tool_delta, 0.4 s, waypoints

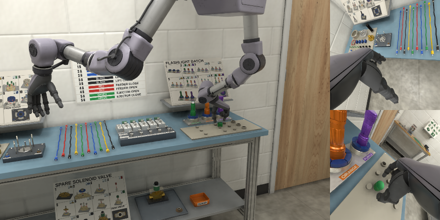R 304 493 1464, -1 100 0, 93 1 37, 32, tips 15 14 124, 23 79 125, 5 44 74, -11 40 66, -27 38 59. L -431 262 963, 32 93 -19, 78 -37 -51, 96, tips 15 12 123, 26 -105 124, 5 -106 125, -16 -106 122, -40 -102 103. Base. Camera 1402, -1 28 96, 100 3 0

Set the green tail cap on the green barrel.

R500502520500500501489t500508500i499493500m500500499r500500499l500500500 L500500500500500500500 B500500500
